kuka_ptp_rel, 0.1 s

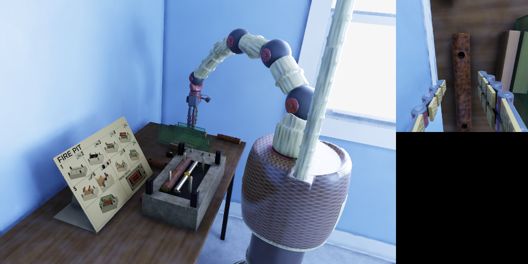R joints 32 51 25 57 0 46 -40, 661 -386 78, 1 0 -100, -15 99 -1, 57. Torso joints 283. Base. Camera -61 1087 793, 38 -82 -43, -89 -45 8

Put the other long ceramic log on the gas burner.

PTP_REL {A1 0.02, A2 0.93, A3 0.08, A4 -0.49, A5 0.00, A6 -0.52, A7 -0.02}
GRIP(45.5)
